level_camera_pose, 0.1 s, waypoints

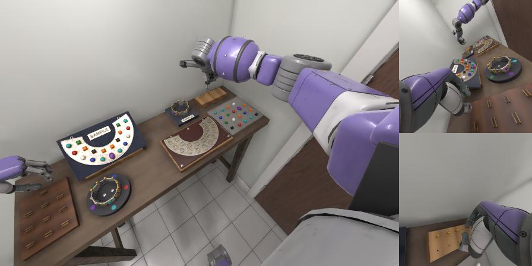R 46 425 610, 13 99 -4, 18 1 98, 4, tips 18 33 106, 18 61 108, 6 43 74, -10 40 66. L -455 433 164, 12 98 16, -60 20 -78, 16, tips 15 -31 124, 24 -61 125, 6 -62 125, -10 -40 66. Base. Head -34 52. Camera 507, 0 79 62, 100 0 0
R511606402513599496518501598004t500500500i500500500m500500500r500500500 L386608291512598516440520422016t500500500i500500500m500500500r500500500 B500500500 E500500

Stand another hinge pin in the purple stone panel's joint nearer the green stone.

R514615407514599497519500598004t500500501m500500499 Li500499500m501499500 E502497
